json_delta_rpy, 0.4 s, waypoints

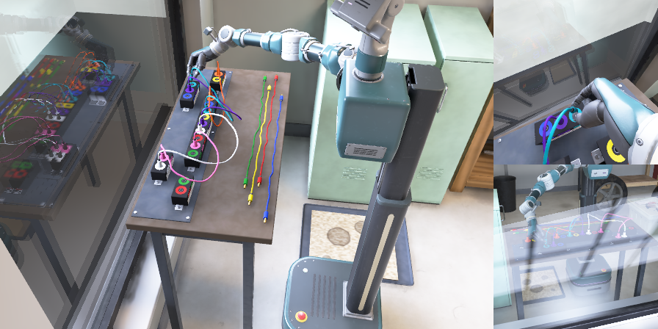R 684 -510 87, 29 65 -70, 81 -56 -18, 0, tips 5 37 123, 16 57 125, 6 45 63, -10 43 55, -22 42 51. Base. Camera 196 1061 1120, 12 -72 -69, -99 -16 0

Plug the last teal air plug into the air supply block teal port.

{"arm": {"position": {"x": 1.1, "y": 0.1, "z": -1.7}, "rotation": {"roll": 2.9, "pitch": 2.3, "yaw": 0.1}, "thumb": {"thumb_x": 5.9, "thumb_y": 12.1, "thumb_z": -3.4}, "index": {"index_x": 1.8, "index_y": -11.5, "index_z": -3.9}, "middle": {"middle_x": -0.1, "middle_y": -0.3, "middle_z": 0.2}, "ring": {"ring_x": -0.1, "ring_y": 0.3, "ring_z": -0.4}, "little": {"little_x": 0.7, "little_y": 0.4, "little_z": 0.0}}}
